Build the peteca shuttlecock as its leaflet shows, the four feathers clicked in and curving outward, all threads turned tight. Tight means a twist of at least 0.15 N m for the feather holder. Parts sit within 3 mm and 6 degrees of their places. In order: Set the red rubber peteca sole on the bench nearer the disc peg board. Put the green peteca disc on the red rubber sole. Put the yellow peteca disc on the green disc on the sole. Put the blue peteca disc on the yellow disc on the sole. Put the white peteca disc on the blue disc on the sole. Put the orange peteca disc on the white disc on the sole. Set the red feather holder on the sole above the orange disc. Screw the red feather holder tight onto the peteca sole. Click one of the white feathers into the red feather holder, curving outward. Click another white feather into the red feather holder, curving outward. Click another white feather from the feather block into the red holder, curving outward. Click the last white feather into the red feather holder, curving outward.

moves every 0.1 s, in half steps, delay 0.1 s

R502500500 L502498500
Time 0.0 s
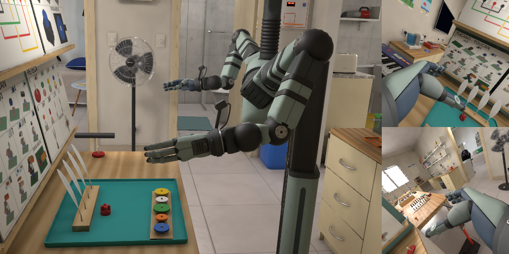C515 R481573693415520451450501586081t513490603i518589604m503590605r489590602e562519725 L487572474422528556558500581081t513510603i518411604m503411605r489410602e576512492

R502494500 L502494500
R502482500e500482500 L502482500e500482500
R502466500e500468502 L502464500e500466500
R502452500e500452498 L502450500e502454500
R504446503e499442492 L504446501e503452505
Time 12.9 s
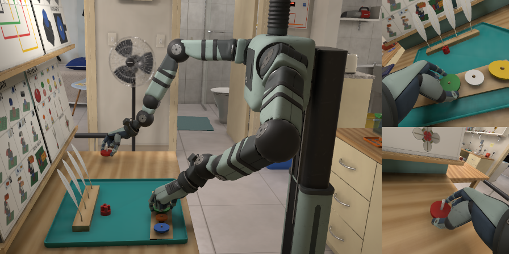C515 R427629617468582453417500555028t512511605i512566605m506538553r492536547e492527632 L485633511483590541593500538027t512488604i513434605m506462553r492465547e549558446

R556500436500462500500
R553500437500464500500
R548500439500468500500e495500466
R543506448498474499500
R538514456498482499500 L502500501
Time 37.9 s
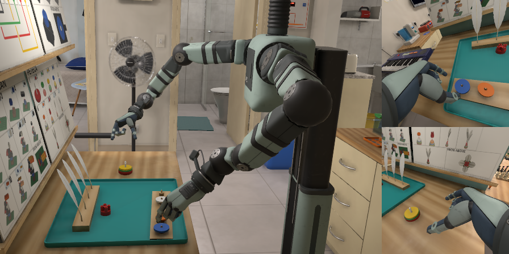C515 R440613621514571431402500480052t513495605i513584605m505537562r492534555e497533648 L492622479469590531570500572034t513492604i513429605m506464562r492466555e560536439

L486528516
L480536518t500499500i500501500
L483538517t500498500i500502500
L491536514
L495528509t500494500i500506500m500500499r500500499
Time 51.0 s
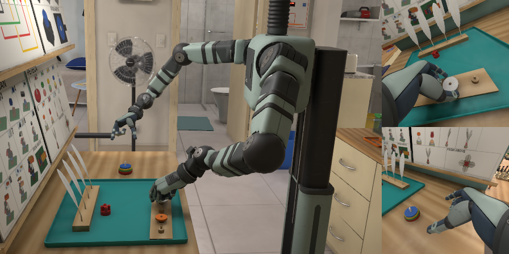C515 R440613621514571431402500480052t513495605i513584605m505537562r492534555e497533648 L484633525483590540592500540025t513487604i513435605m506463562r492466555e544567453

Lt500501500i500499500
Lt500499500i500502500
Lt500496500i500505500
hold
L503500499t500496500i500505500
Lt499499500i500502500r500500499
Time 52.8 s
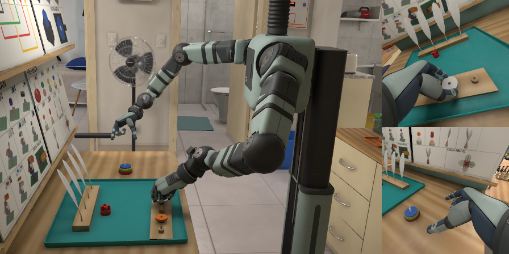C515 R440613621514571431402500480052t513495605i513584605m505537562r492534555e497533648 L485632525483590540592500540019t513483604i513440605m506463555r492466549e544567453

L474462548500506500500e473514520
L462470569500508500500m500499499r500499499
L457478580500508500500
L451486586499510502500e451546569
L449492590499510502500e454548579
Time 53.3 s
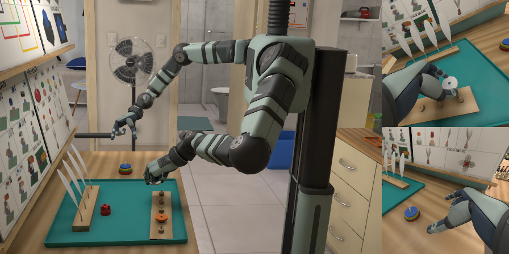C515 R440613621514571431402500480052t513495605i513584605m505537562r492534555e497533648 L477623539485590541594500535019t513483604i513440605m506463553r492465547e536570460

L449498592500510500500e453544585
L449498592500512500500e452534589
L449500592500512500500e452522589
L447500591500512500500e452512589
L448500589502510501500e455504588
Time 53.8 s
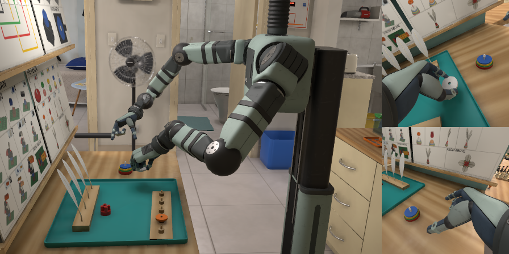C515 R440613621514571431402500480052t513495605i513584605m505537562r492534555e497532647 L461623565489590542597500525019t513483604i513440605m506462553r492465547e521581486

L451498586502510501500e458496585
L459498576499510502500e462490578
L464498563499508502500
L471502549500506500500
L477504538
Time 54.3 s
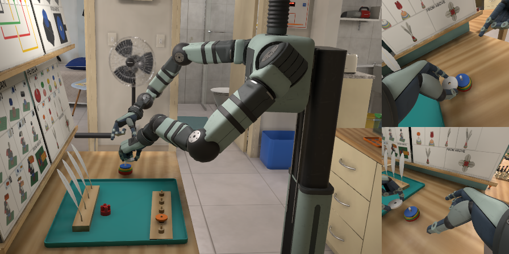C515 R440613621514571431402500480052t513495605i513584605m505537562r492534555e497532648 L449623586493590543599500517019t513483604i513440605m506462553r492465547e512578505

L486504525
L493504514
hold
hold
hold
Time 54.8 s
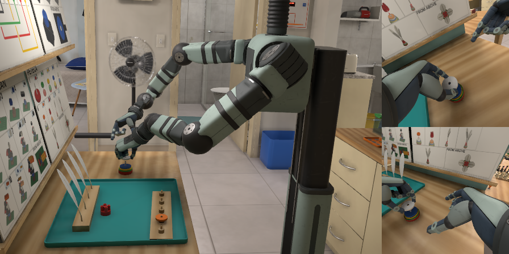C515 R440613621514571431402500480052t513495605i513584605m505537562r492534555e497532647 L446625591493590543599500516019t513483604i513440605m506462553r492465547e510577510

hold
L503498499
hold
hold
L501496496
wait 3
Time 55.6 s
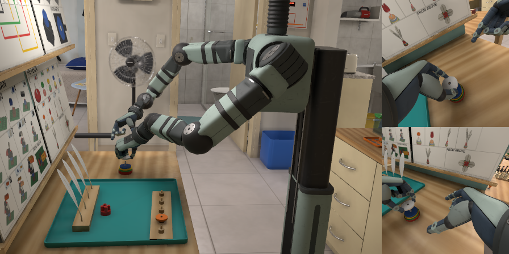C515 R440613621514571431402500480052t513495605i513584605m505537562r492534555e497532647 L446624591493590543599500516019t513483604i513440605m506462553r492465547e510577510

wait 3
L503506499
L503512499
L503514499
L503510499
L503510499
L503508497
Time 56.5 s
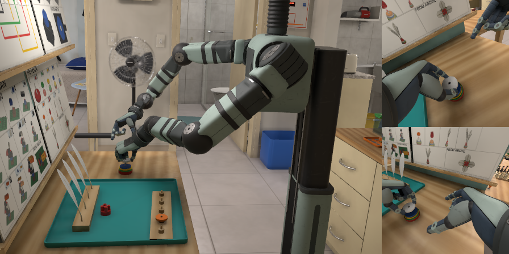C515 R440613621514571431402500480052t513495605i513584605m505537562r492534555e497532647 L446627591493590543599500516019t513483604i513440605m506462553r492465547e510577510

L501506496
hold
hold
Lt500488498r500499499
L503498499
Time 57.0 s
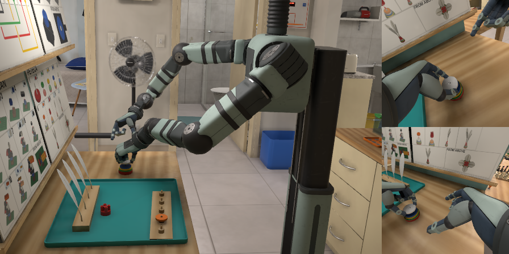C515 R440613621514571431402500480052t513495605i513584605m505537562r492534555e497532647 L446629591493590543599500516019t513483604i513440605m506462553r492464547e510577510

L503508499
L503518499t500491498i501509498
L503514497t500497500i500503500
Lt501500500i500499500
Lt500501500
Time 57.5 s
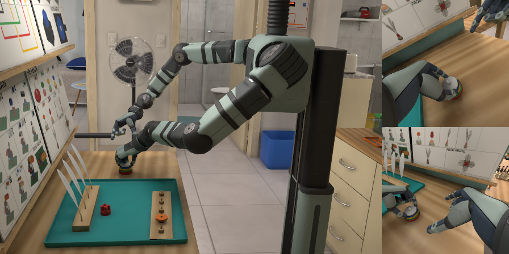C515 R440613621514571431402500480052t513495605i513584605m505537562r492534555e497532647 L446631591493590543599500516020t512484605i512439606m506462553r492464546e511577511

Lt500501500i500499500
L501500498t500501500
Lt500503500i500497500
Lt500503500
Lt500503500
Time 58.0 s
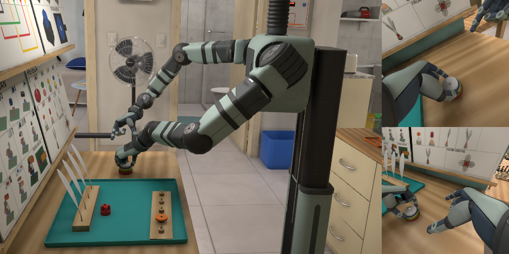C515 R440613621514571431402500480052t513495605i513584605m505537562r492534555e497532647 L446631591493590543599500516025t513487605i512436606m506462553r492464546e511577511

Lt500501500i500499500m500501503r500501503
Lt500499500m500500505r500503505
Lm500500505r500502506
Lm500500505r500501505
Lm500500504r500500504
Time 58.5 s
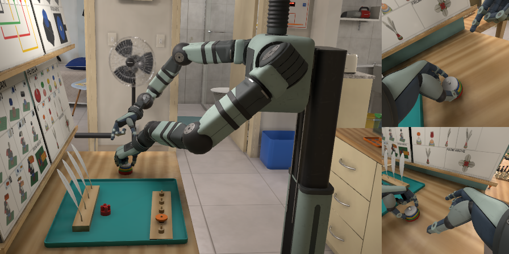C515 R440613621514571431402500480052t513495605i513584605m505537562r492534555e497532647 L446631591493590543599500516026t513487605i512435606m506463559r492466553e511577511

Lm500501504
L503494497t500501500i500499500
L504476489i500498500r500500501e502504490
L507456477i500499500e505504476
L516450457500496500500t500502500i500498500e510506457
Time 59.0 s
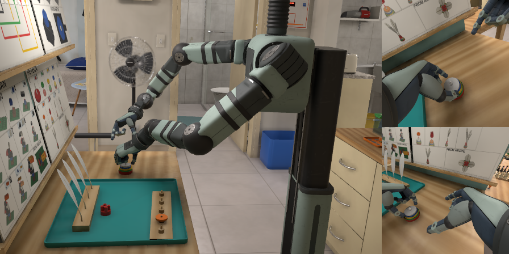C515 R440613621514571431402500480052t513495605i513584605m505537562r492534555e497532647 L446628590493590543599500516026t513487605i512434606m506464562r492466555e511578510

L528456436500492500500e520508441
L540476415500486500500e532514425
L547490402502482501500e541512417
L549500397500480500500e545508414
L549502397500480500500e546498417
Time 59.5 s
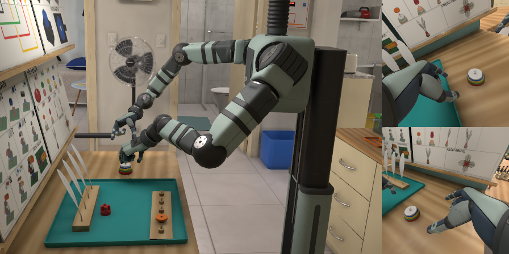C515 R440613621514571431402500480052t513495605i513584605m505537562r492534555e497532648 L456621567487590542596500529028t513489605i512432606m506464562r492466556e520581488

L550502399500480500500e548490417
L552502400500480500500e548482417
L550502399500480500500
L550502399500480500500
L550504399500480500500
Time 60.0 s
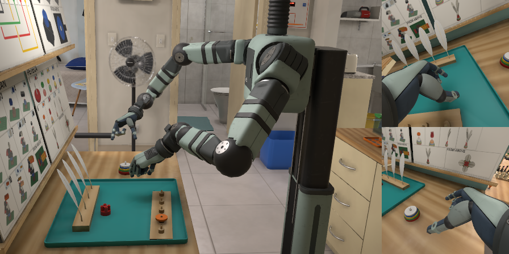C515 R440613621514571431402500480052t513495605i513584605m505537562r492534555e497533648 L467621543480590540590500544028t513489605i512432606m506464562r492466556e529576470

L550502399500480500500e540444427
L550502399500480500500e543442437
L552504402500480500500
L550504401500480500500
L548504405500482500500
